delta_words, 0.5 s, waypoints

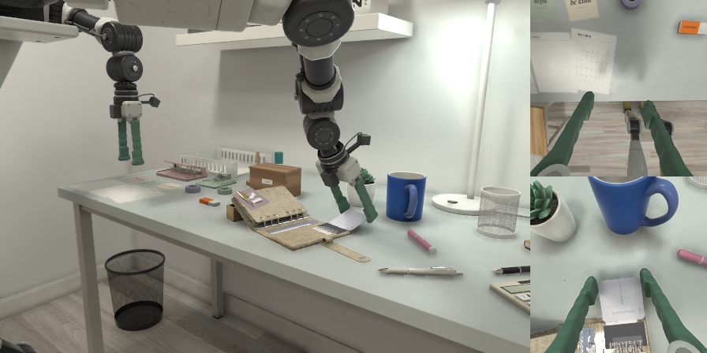R 229 307 988, 43 85 32, 60 0 -80, 72. L -387 209 1180, 0 100 0, 65 0 -76, 83. Camera 346, 0 22 98, 100 0 0

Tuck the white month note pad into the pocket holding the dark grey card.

R up 2 close 4 L right 0
